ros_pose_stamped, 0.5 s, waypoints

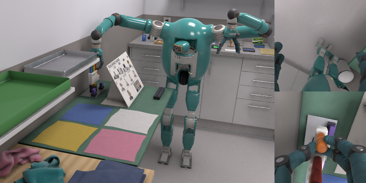R 419 -592 171, 0 -1 -100, -24 97 -1, 8, tips 0 -13 144, 12 14 146, -12 11 146. L 340 296 354, 0 0 -100, 50 -87 0, 126, tips 0 75 145, 12 -74 147, -12 -74 147. Base. Camera 2300 161 776, -91 -22 -36, -24 97 3
right_pose: {position: {x: 0.4191, y: -0.5920, z: 0.1713}, orientation: {x: -0.119, y: 0.993, z: -0.007, w: 0.001}}
right_gripper: {position: 0.0083}
right_thumb: {thumb_x: 0.0000, thumb_y: -0.0134, thumb_z: 0.1444}
right_index: {index_x: 0.0115, index_y: 0.0136, index_z: 0.1464}
right_middle: {middle_x: -0.0115, middle_y: 0.0105, middle_z: 0.1455}
left_pose: {position: {x: 0.3398, y: 0.2962, z: 0.3537}, orientation: {x: -0.966, y: -0.259, z: 0.000, w: 0.002}}
left_gripper: {position: 0.1261}
left_thumb: {thumb_x: 0.0000, thumb_y: 0.0751, thumb_z: 0.1454}
left_index: {index_x: 0.0115, index_y: -0.0740, index_z: 0.1466}
left_middle: {middle_x: -0.0115, middle_y: -0.0740, middle_z: 0.1466}
base: {forward: 0.0000, left: 0.0000, turn_left: 0.000}

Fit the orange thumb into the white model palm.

right_pose: {position: {x: 0.4190, y: -0.5920, z: 0.1674}, orientation: {x: -0.119, y: 0.993, z: -0.007, w: 0.000}}
right_gripper: {position: 0.0000}
right_thumb: {thumb_x: 0.0000, thumb_y: 0.0027, thumb_z: 0.1369}
right_index: {index_x: 0.0115, index_y: -0.0014, index_z: 0.1404}
right_middle: {middle_x: -0.0115, middle_y: -0.0010, middle_z: 0.1405}
left_pose: {position: {x: 0.3399, y: 0.2962, z: 0.3535}, orientation: {x: -0.966, y: -0.259, z: 0.001, w: 0.002}}
